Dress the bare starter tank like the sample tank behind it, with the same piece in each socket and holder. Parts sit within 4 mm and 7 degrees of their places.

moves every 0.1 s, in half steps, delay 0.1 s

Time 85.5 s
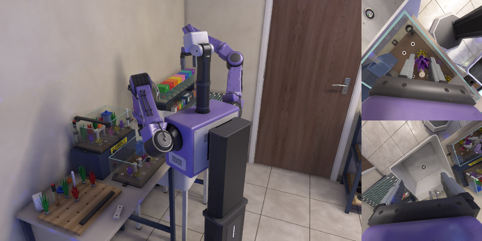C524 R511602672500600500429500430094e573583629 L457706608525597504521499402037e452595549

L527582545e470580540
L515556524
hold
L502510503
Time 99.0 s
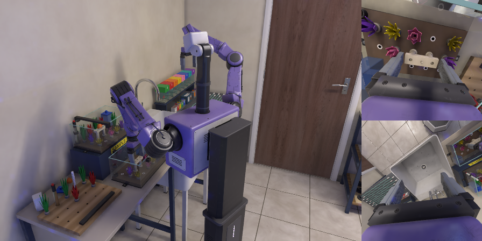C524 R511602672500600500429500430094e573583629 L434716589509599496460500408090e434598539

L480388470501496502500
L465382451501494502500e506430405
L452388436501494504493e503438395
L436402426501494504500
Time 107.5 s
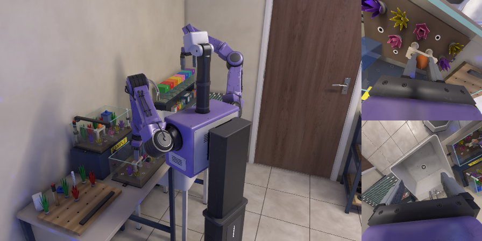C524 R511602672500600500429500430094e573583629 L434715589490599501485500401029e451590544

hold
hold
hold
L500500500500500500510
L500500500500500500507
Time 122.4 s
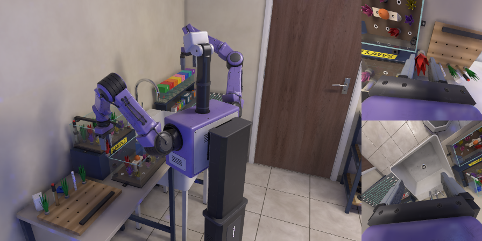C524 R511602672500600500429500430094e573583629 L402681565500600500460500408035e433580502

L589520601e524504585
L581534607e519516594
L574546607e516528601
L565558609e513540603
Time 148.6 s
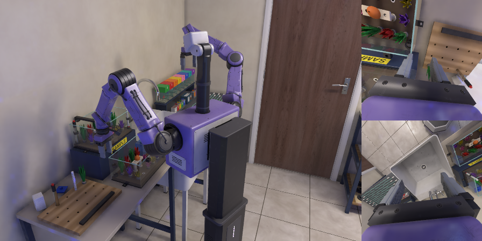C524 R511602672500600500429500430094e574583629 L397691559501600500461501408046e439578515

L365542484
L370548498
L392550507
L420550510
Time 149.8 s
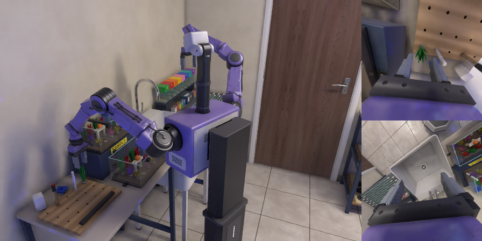C524 R511602672500600500429500430094e574583629 L365704556501600500461500408046e418599518

L498546501
L500552500
L500550500
L500542500
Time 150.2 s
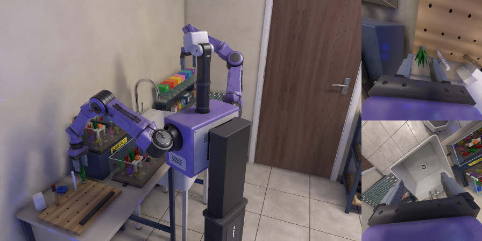C524 R511602672500600500429500430094e574583629 L364712556501600500461500408046e416604520

L500526500
hold
L503504500
hold
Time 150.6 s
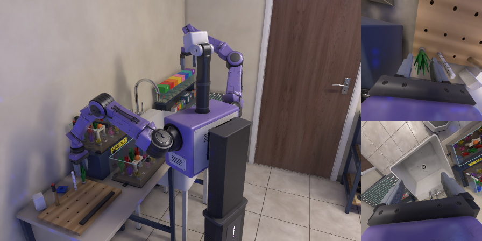C524 R511602672500600500429500430094e574583629 L364716557501600500461500408046e416606520

L502502499501502502486
L500500500
hold
L500500500500500500500
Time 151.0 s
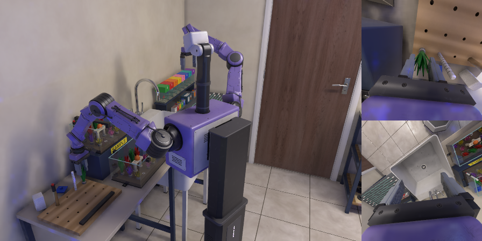C524 R511602672500600500429500430094e574583629 L365716557500600500460500408036e416605520

L500496500
L500470500
L500438500
L510402500
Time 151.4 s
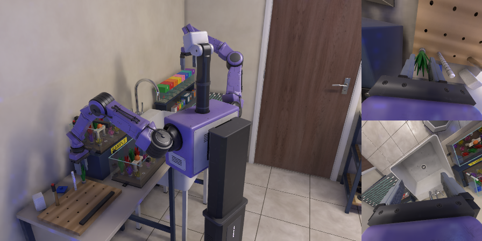C524 R511602672500600500429500430094e574583629 L364712557500600500460500408036e417603519

L523380497
L543372497
L562374498e563414464
L582386503e573416464
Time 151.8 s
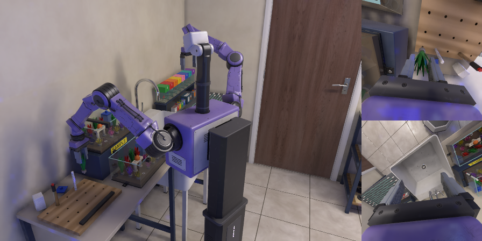C524 R511602672500600500429500430094e573583629 L370692556499600501460500408036e425589514

L599398508
L613416517
L622430525
L629448535
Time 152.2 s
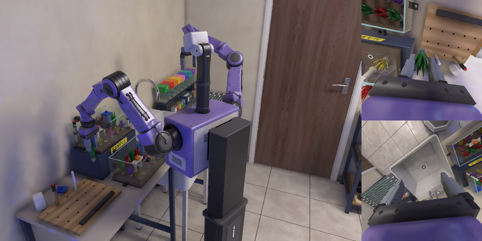C524 R511602672500600500429500430094e573583629 L387677559499600501460500408036e439577510

L631462544
L631476554
L628488566
L622502575
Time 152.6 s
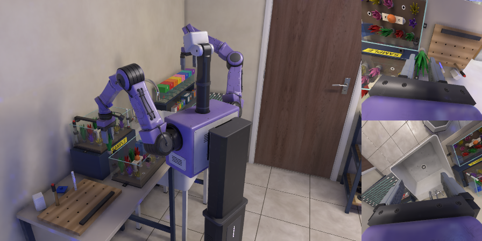C524 R511602672500600500429500430094e573583629 L406672566499600500460500408036e450572511

L619514583
L610524592500500497500
L602534598
L593542605
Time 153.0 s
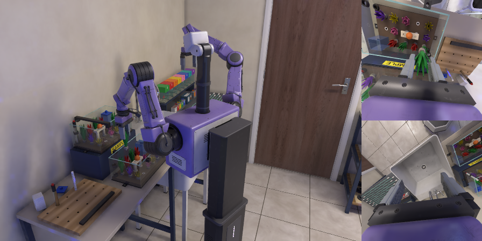C524 R511602672500600500429500430094e573583629 L427675581499600499460499408036e461572521

L585552609e503538580
L576562610e479548579
L567568612e469560581
L557578612e461572585
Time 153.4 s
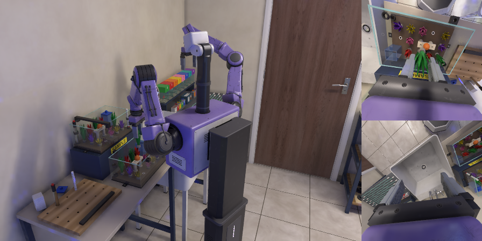C524 R511602672500600500429500430094e574583629 L440684599500600499460499408036e460579535

L549586608e456586584
L539598598e450598580
L530606585e450606573
L518602564e461596557
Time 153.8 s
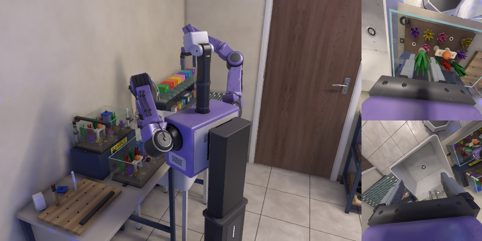C524 R511602672500600500429500430094e574583629 L446697614500600499460499408036e454590546

L510588540e465580539
L505560519e476552521
hold
hold
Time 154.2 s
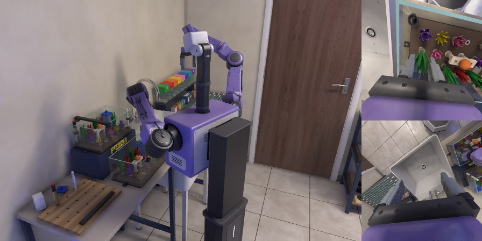C524 R511602672500600500429500430094e574583629 L447710621500600500460500408036e448604554

hold
hold
hold
L500502500
L501506502
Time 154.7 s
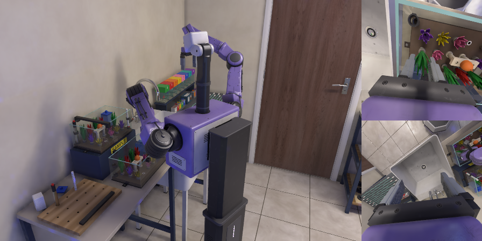C524 R511602672500600500429500430094e573583629 L448711621500600500460500408036e448605554

L502510503
L501512502
L501514502
L500514500
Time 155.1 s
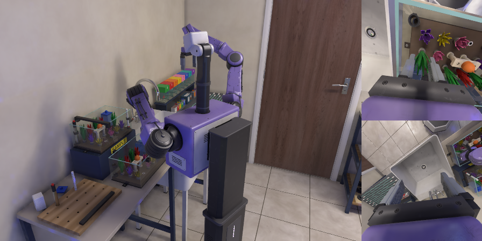C524 R511602672500600500429500430094e573583629 L448713621500600500460500408036e448606555

L502514499
L502514499
L500510500
L500506500
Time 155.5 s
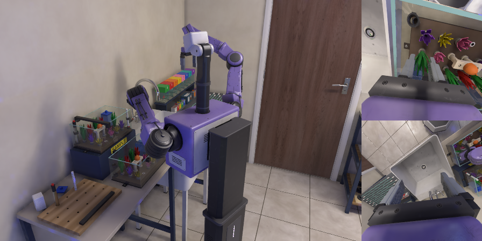C524 R511602672500600500429500430094e573583629 L448715621500600500460500408036e448608555

hold
hold
L500500500500500500510
L500500500500500500507
hold
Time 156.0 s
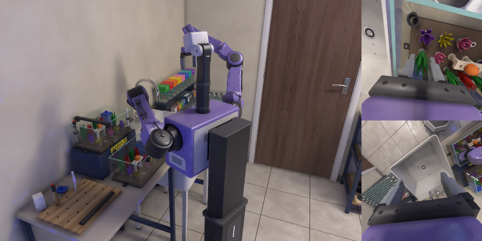C524 R511602672500600500429500430094e573583629 L448715621500600500460500408046e448608556

hold
L502494499
L502470499
L500438497
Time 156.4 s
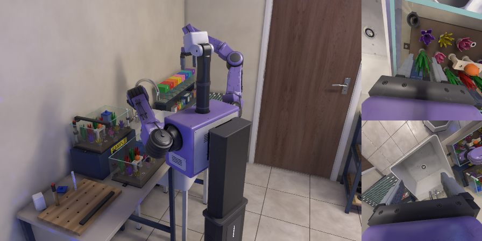C524 R511602672500600500429500430094e573583629 L448715621500600500460500408043e448607555

L495406486500502500500
L487390467500504500500
L472402433500508500500e475420424
L457424404500510500500
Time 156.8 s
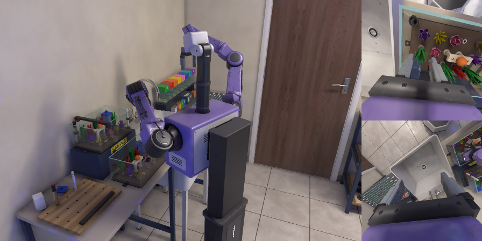C524 R511602672500600500429500430094e573583629 L447700618500600500459500409043e447595547

L443450382499512498500
L436464373499512498503
L429474370499512498500
L426480373497510500500e455466391
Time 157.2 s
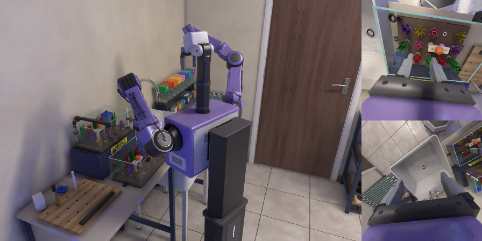C524 R511602672500600500429500430094e573583629 L439692602500600501454501411046e442587534

L420486375497510500500
L415490379497510500505
L409492381498512501500
L406496383498512501500e462502391
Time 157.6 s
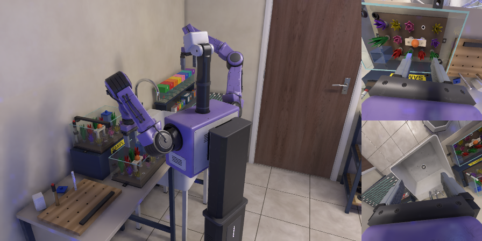C524 R511602672500600500429500430094e573583629 L424688580500600501448501414051e433581512

L403498385498510501500
L400502388497510500504
L395504391497510500500
L392506394497510500500e471532409
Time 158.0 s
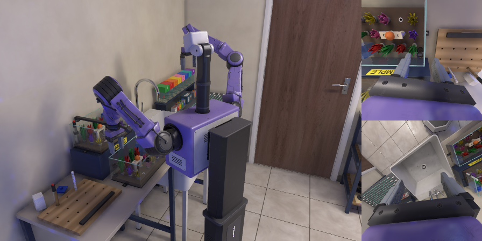C524 R511602672500600500429500430094e574583629 L410688563500600501444501417055e429583498

L388508399498510501500e472538413
L385510404498510501504e472544423
L381514407498510501500
L378518409498510501500
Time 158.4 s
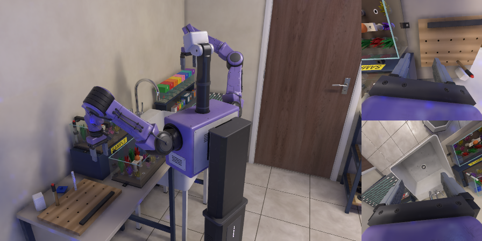C524 R511602672500600500429500430094e574583629 L390689545501600501438501421059e423590481

L376520413498510501500e471552459
L374524417498512501500e467558470
L372528421498512501500e464562482
L372532427498510501500e462564496
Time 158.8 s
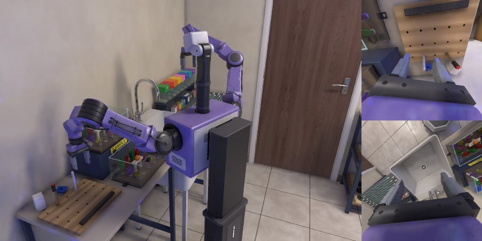C524 R511602672500600500429500430094e574583629 L372691533501600501434501425059e419597476

L368536432498510501500e458566511
L367540438498510501500e456570528
L368548442498510501500e454578545
L371556450500510503500
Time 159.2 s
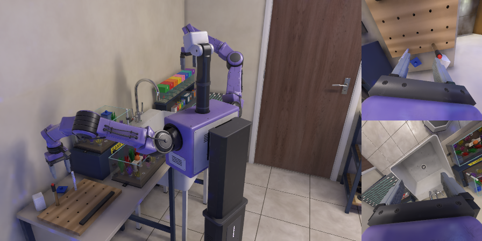C524 R511602672500600500429500430094e574583629 L348697521501600501429501430059e410611479

L382568457500510503500
L392576467500510503500
L416580476500510503500
L444580485500508503500
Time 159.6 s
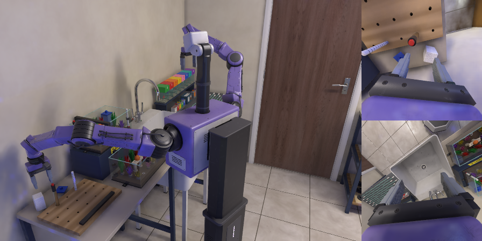C524 R511602672500600500429500430094e574583629 L329708515502600500425501434059e404629493

L470564493
hold
hold
hold
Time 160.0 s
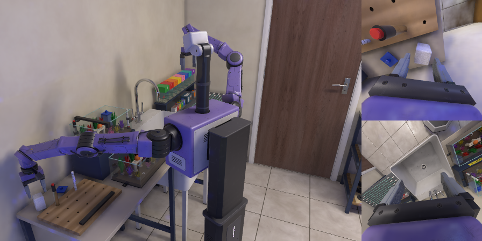C524 R511602672500600500429500430094e574583629 L324717513501600500424501435059e403641499

L500502500
hold
hold
L500508497498502501500
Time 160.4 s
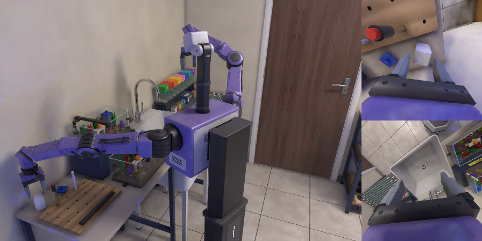C524 R511602672500600500429500430094e574583629 L324718513501600500424501436059e403642499

L502516496
L502520496
L502520499
L500514500
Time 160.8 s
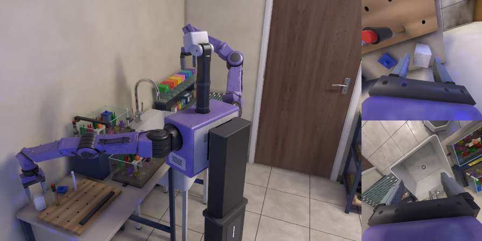C524 R511602672500600500429500430094e574583629 L324720513500600500423500436059e403643499

hold
hold
hold
L500500500500500500482
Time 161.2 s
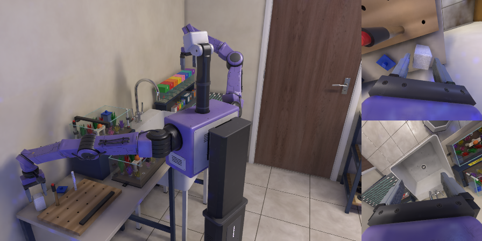C524 R511602672500600500429500430094e574583629 L324722513500600500423500436059e404644500

hold
hold
hold
L500494500
L500470500
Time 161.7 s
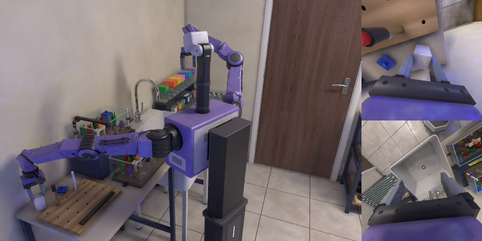C524 R511602672500600500429500430094e574583629 L324722513500600500423500436043e404644500

L500436500
L501398502
L506372501
L518362504500498500500
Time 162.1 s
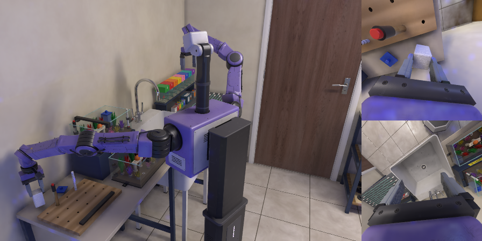C524 R511602672500600500429500430094e574583629 L323713513500600500423500436043e403637497

L533362507500494500500
L555370516502492499500e531394431
L575380526500492497500e539406425
L593396537500492497500e544416426
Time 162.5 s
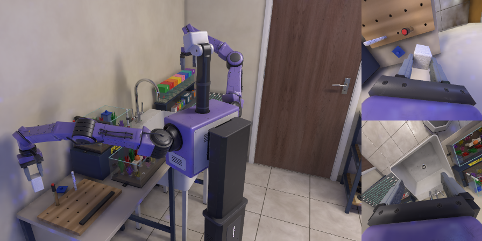C524 R511602672500600500429500430094e573583629 L329688515500600500425500434043e408615485

L607410545499490498500
L614426554499490498500
L620438562499490498500
L622450568499490498500
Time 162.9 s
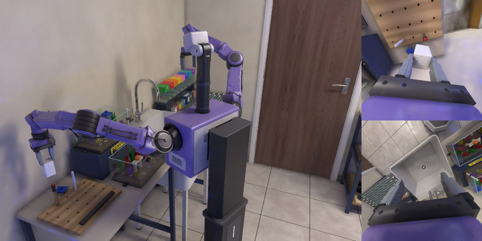C524 R511602672500600500429500430094e573583629 L344675521499600500428500431043e414605477

L623460572500488497500e543446487
L622468578500488497500e537450499
L620474585500488497500e532452513
L618480589500490497500e532452529
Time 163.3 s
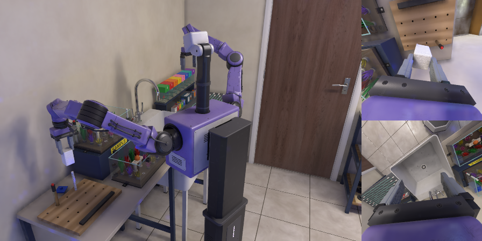C524 R511602672500600500429500430094e573583629 L366667535499600500433500426043e423593475

L615486596500490497500e529454541
L613492600500490497500e527456552
L609494603500488500500e523460563
L605500606500488500500
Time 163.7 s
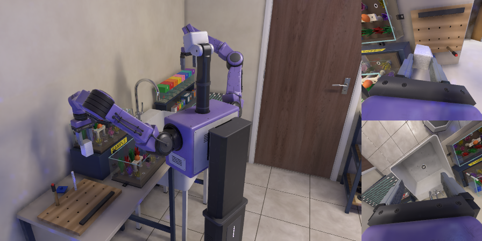C524 R511602672500600500429500430094e573583629 L385664550500600500437500422043e427585482

L603502610502488499500
L599506613502490499500
L597510617500490497500e522482599
L592512621500490497500e521490604
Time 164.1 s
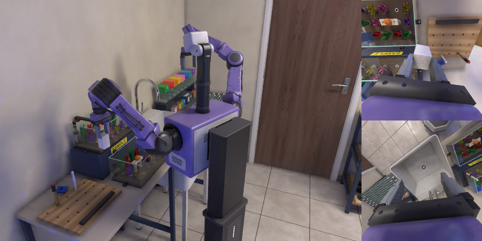C524 R511602672500600500429500430094e574583629 L399664565499600500442499418043e431581493

L589514623502490499500e522498609
L584518627502490499500e526506611
L581520630502490499500e530514615
L578522632502490499500e530524618
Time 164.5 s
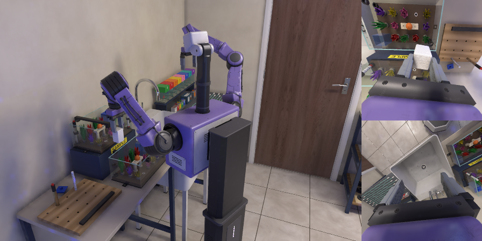C524 R511602672500600500429500430094e574583629 L415666587499600499448499415043e436580515

L572524634502490499500
L568526636502488499500
L562530638503488498500
L555534639503488498500
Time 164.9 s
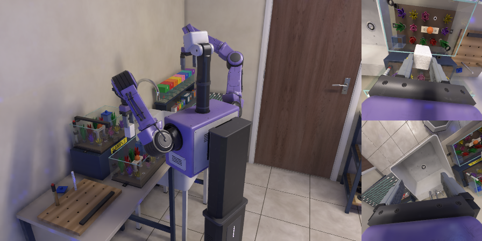C524 R511602672500600500429500430094e574583629 L426670609499600499454499411043e442587535

L549544634503488498500
L536572601502490499500
L524602562
L512610529
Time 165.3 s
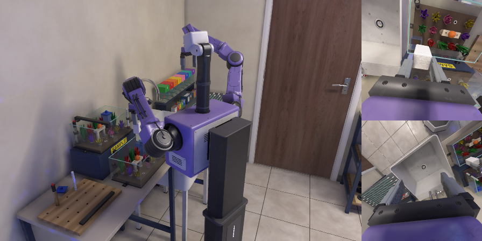C524 R511602672500600500429500430094e574583629 L433678629500600499460499409043e447600551

L506596511e491548524
L504564505
hold
hold
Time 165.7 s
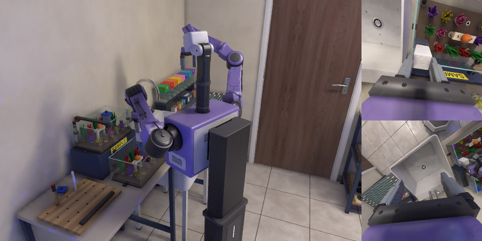C524 R511602672500600500429500430094e574583629 L434693631500600499460499408043e446607554

hold
hold
hold
L500502500
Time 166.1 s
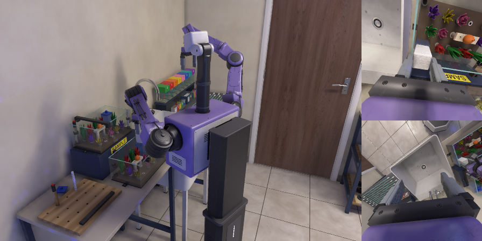C524 R511602672500600500429500430094e574583629 L434693631500600500460500408043e446607554

L498504501501502502500
L497508502
L498510501
L498512501
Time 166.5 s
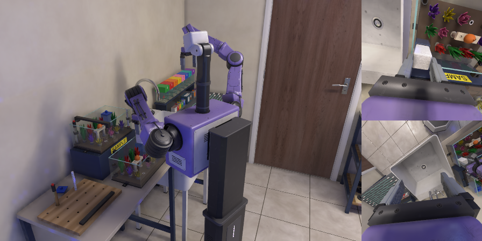C524 R511602672500600500429500430094e574583629 L434694631500600500459500409043e446607555

L500514500
L500514500
L500514500
L500512500
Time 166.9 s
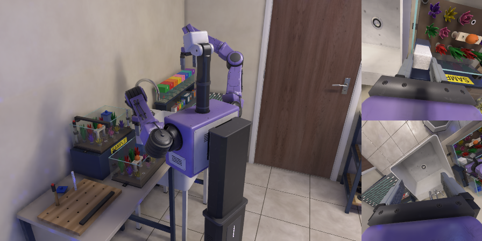C524 R511602672500600500429500430094e574583629 L434697631500600500459500409043e446609555

L500512500
L500512500
L500514500
L500512500
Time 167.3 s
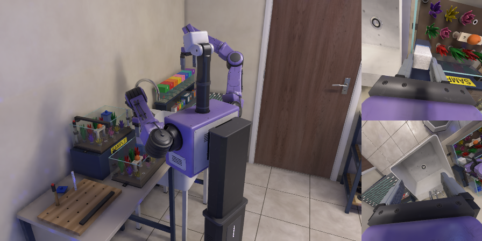C524 R511602672500600500429500430094e574583629 L434699631500600500459500409043e446610556

hold
hold
hold
L499500498500500500507
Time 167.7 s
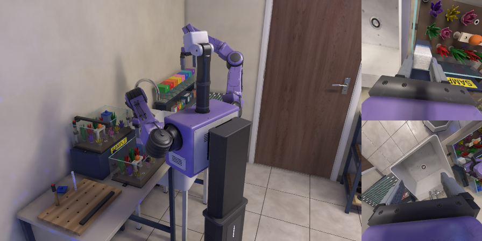C524 R511602672500600500429500430094e574583629 L434700631500600500459500409043e446610556

hold
hold
hold
L500496497
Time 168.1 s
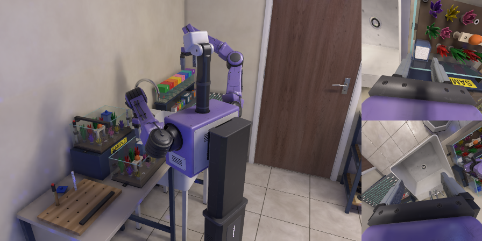C524 R511602672500600500429500430094e574583629 L434700631500600500459500409050e446610556

L500478480500498500500
L500458457500496500500
L495446421500492500500
L489446390500490500497
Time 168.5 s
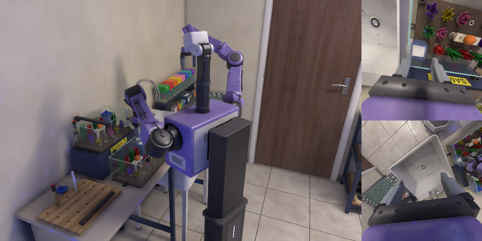C524 R511603672500600500429500430094e574583629 L434696628499600500460500408050e445606554

L479454370500490500500
L472464361499490498500e479414396
L464472359499490498500e475430394
L454478359499488498496
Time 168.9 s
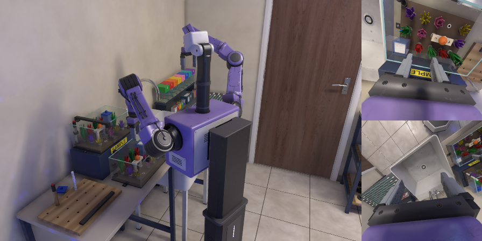C524 R511602672500600500429500430094e574583629 L430689607499600501466501406047e443590539

L444482364497488500500
L436486366497488500497
L426492370497490500500
L417496377499488498497e469488406
